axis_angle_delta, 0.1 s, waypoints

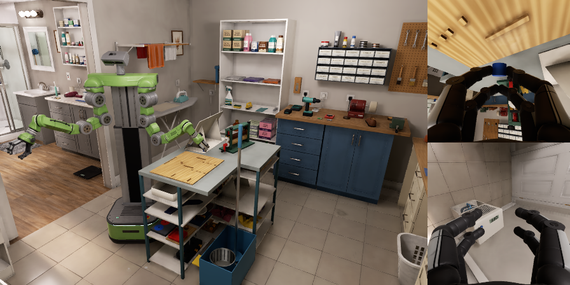R 546 -555 193, 56 -43 -71, 56 -43 71, 53, tips 19 -34 146, 18 35 146, -18 35 146, -18 -34 146. L 196 634 95, -29 55 -78, -89 -45 1, 17, tips 18 17 146, 18 -16 145, -18 -5 146, -18 6 146. Base. Camera 2200 646 896, -94 2 -35, 2 100 1

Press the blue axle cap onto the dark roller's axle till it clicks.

right position: 0.1 0.0 0.0; rotation: -0.48 -0.88 -0.02 0.1; gripper: 5.3; thumb: 0.0 0.0 0.0; index: 0.0 0.0 0.0; middle: 0.0 0.0 0.0; ring: 0.0 0.0 0.0
left position: -2.4 2.9 0.9; rotation: -0.41 -0.08 -0.91 37.8; gripper: 0.2; thumb: 0.0 -1.6 -0.7; index: 0.0 2.1 -1.0; middle: 0.0 2.2 -1.3; ring: 0.0 -2.2 -1.2
base: 0.0 0.0 0.0
